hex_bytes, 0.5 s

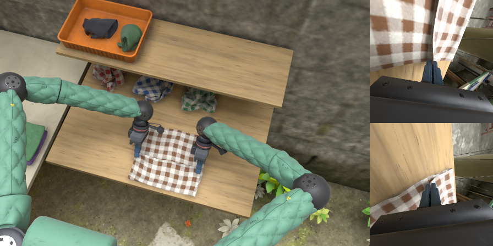R 66 1670 652, -15 83 -53, -23 -56 -80, 2. L -193 1669 726, -15 83 -53, -23 -55 -80, 2. Base. Camera 1705, 0 89 46, 100 -1 0

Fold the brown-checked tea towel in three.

7F776C8097947FC7FEF9B7FB7698117958017FFFFF800800800
